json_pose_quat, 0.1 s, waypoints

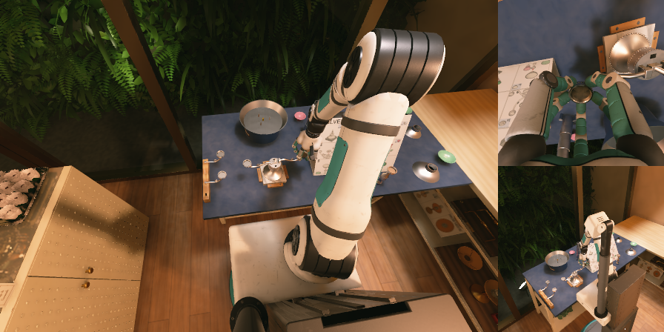R 489 -153 156, 0 -1 -100, 93 37 0, 33, tips 0 -25 147, 24 -8 147, 14 20 147, -14 19 147, -24 -8 146. Base. Camera 10 176 896, 52 -7 -85, -14 -99 0
{"arm": {"position": [0.489, -0.153, 0.156], "rotation": [0.004, 0.561, 0.828, -0.003], "gripper": 0.033, "thumb": [0.000, -0.025, 0.147], "index": [0.024, -0.008, 0.147], "middle": [0.014, 0.020, 0.147], "ring": [-0.014, 0.019, 0.147], "little": [-0.024, -0.008, 0.146]}, "base": [0.000, 0.000, 0.000]}

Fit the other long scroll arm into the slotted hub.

{"arm": {"position": [0.490, -0.153, 0.157], "gripper": 0.019, "thumb": [0.000, -0.013, 0.141], "index": [0.008, -0.002, 0.138], "middle": [0.006, 0.004, 0.139], "ring": [-0.005, 0.007, 0.140], "little": [-0.010, -0.006, 0.140]}}
